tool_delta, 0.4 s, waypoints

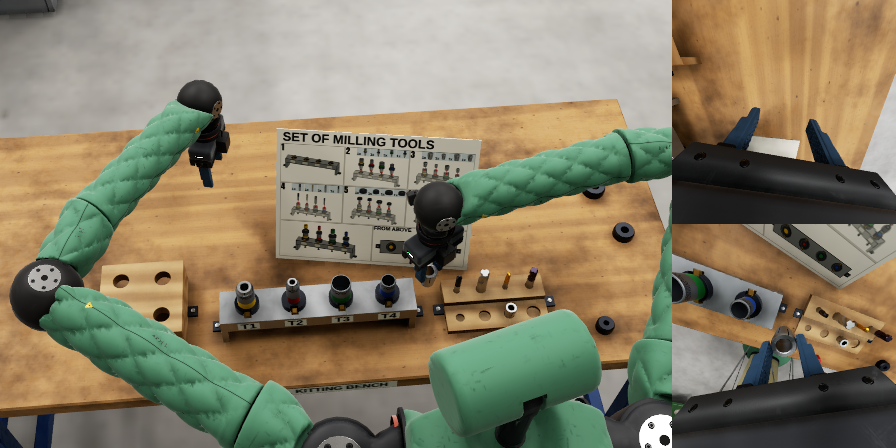R 178 1438 897, 1 100 0, 79 0 61, 34. L -269 1474 1177, 0 100 0, 18 0 98, 65. Base. Camera 2426, 0 82 57, 100 0 0

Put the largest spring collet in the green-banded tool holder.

R585385466500500500490 L500500500 B500500500
